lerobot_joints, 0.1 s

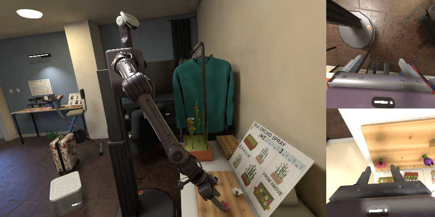R joints 50 63 -120 65 11 -3 105, 463 -516 66, 57 -3 -82, 5 100 0, 58. L joints 51 121 -134 137 -11 -28 74, 46 363 210, 0 0 -100, 0 100 0, 110. Torso joints 923. Base. Camera 310 -1070 614, -7 97 -24, 99 4 -10
{"right_j1.pos": 50.4, "right_j2.pos": 62.8, "right_j3.pos": -119.6, "right_j4.pos": 64.5, "right_j5.pos": 10.9, "right_j6.pos": -2.9, "right_j7.pos": 105.5, "right_grip.pos": 52, "left_j1.pos": 50.6, "left_j2.pos": 120.8, "left_j3.pos": -134.5, "left_j4.pos": 137.4, "left_j5.pos": -11.1, "left_j6.pos": -27.6, "left_j7.pos": 73.9, "left_grip.pos": 100, "t1.pos": 922.6, "forward.pos": 0.0, "left.pos": 0.0, "turn_left.pos": 0.0}

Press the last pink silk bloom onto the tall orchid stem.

{"right_j1.pos": 50.2, "right_j2.pos": 62.6, "right_j3.pos": -119.6, "right_j4.pos": 64.4, "right_j5.pos": 10.9, "right_j6.pos": -3.0, "right_j7.pos": 105.5, "right_grip.pos": 52, "left_j1.pos": 50.6, "left_j2.pos": 120.8, "left_j3.pos": -134.5, "left_j4.pos": 137.4, "left_j5.pos": -11.1, "left_j6.pos": -27.6, "left_j7.pos": 73.9, "left_grip.pos": 100, "t1.pos": 922.6, "forward.pos": 0.0, "left.pos": 0.0, "turn_left.pos": 0.0}
